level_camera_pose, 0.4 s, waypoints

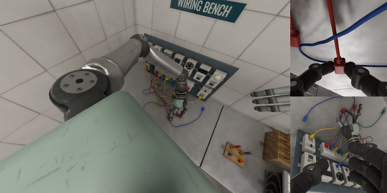R 391 277 161, -25 89 37, -96 -18 -20, 27, tips 0 -23 145, 23 21 146, 0 21 146, -23 21 146. L 253 675 272, 13 86 -49, 95 3 30, 10, tips 0 16 144, 23 -85 142, 0 -12 146, -23 -85 141. Base. Camera 1575, 0 84 54, 100 0 0
R598569290475589537404482480027t500500500i500500500m500500500r500500500 L563669318513586451595503530010t500500500i500500500m500500500r500500500 B500500500

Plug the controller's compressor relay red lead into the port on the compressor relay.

L563664319513586451595504531000t500484493i500505503m500523489r500505503
